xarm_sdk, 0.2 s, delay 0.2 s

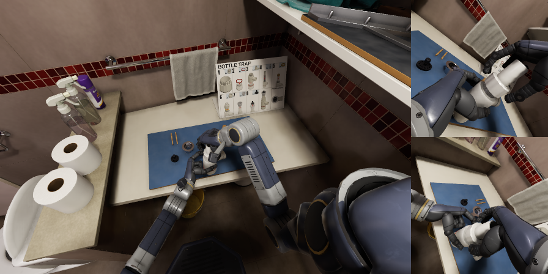R 448 -122 958, 1 -5 -100, 81 59 -2, 60, tips 15 9 124, 24 84 125, 6 84 125, -10 41 62, -22 40 57. L 451 -125 896, 25 -96 -14, -97 -25 0, 51, tips 15 -10 124, 24 -75 125, 6 -76 125, -10 -43 56, -22 -42 51. Base. Head -14 52. Camera 105 -19 1519, 60 -15 -79, -24 -97 0
right.set_servo_cartesian([448.3, -121.6, 958.1, -178.8, 2.5, 126.4])
right.set_gripper_position(532)
right.move_thumb(15.5, 9.0, 124.4)
right.move_index(23.5, 84.0, 125.3)
right.move_middle(6.3, 84.3, 125.2)
right.move_ring(-10.1, 41.0, 62.0)
right.move_little(-21.8, 39.6, 56.7)
left.set_servo_cartesian([451.2, -124.7, 896.4, 178.5, -82.1, -73.9])
left.set_gripper_position(451)
left.move_thumb(15.2, -10.0, 124.4)
left.move_index(23.9, -75.5, 125.2)
left.move_middle(6.5, -76.4, 124.6)
left.move_ring(-10.2, -42.8, 55.6)
left.move_little(-22.1, -42.0, 50.8)
base.move(0.0, 0.0, 0.0)
head.move(-14.1, 52.0)

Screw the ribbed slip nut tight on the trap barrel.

right.set_servo_cartesian([447.4, -122.0, 957.9, -179.2, 2.4, 175.0])
right.set_gripper_position(523)
right.move_thumb(15.4, 9.9, 124.4)
right.move_index(23.6, 84.2, 125.3)
right.move_middle(6.3, 84.2, 125.2)
right.move_ring(-10.0, 40.9, 64.8)
right.move_little(-20.9, 38.7, 59.9)
left.set_servo_cartesian([451.7, -124.8, 896.1, 179.0, -82.0, -74.4])
left.set_gripper_position(318)
left.move_thumb(16.4, -47.9, 115.4)
left.move_index(21.9, -57.3, 121.2)
left.move_middle(5.4, -58.9, 119.3)
left.move_ring(-10.4, -43.0, 55.3)
left.move_little(-21.7, -42.1, 51.0)
base.move(0.1, 0.1, 0.0)
head.move(-13.9, 52.0)
